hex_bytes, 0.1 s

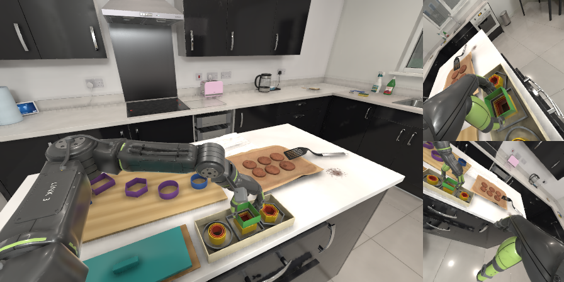R 418 243 153, 0 100 0, -16 0 99, 96, tips 15 -12 123, 21 106 124, 4 106 125, -13 107 122, -28 104 102. L 99 419 370, 1 100 0, -91 1 -41, 55, tips 15 -12 124, 23 -82 126, 7 -82 125, -10 -43 56, -22 -42 51. Base. Camera 1440, 0 46 89, 100 0 0

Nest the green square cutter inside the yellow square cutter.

8008008008008008000008008008008008008008008008008008008008008008007FD7FA80D80080280E944800800800800800800800800800800800800800800800800800800
